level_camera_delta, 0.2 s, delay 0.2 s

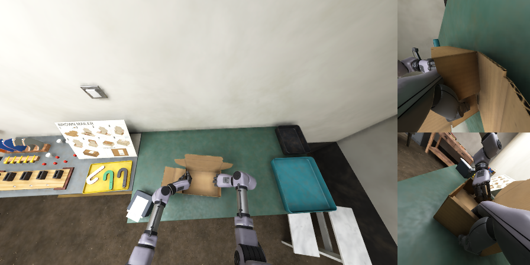R 141 930 111, -6 99 9, -100 -7 7, 7, tips 15 42 122, 22 64 124, 5 64 124, -12 65 120, -32 65 109. L -84 916 164, 13 52 84, -96 -15 24, 0, tips 15 -40 123, 21 -54 126, 5 -51 123, -11 -47 121, -28 -49 110. Base. Head 8 62. Camera 952, 0 88 47, 100 0 0

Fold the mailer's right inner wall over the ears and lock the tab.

R496500497501500511493t504526487i499488496m500493498r500497500l500499500 L499506498503501500500t504470484i498521490m500506497r500503498l500499500 B500500500
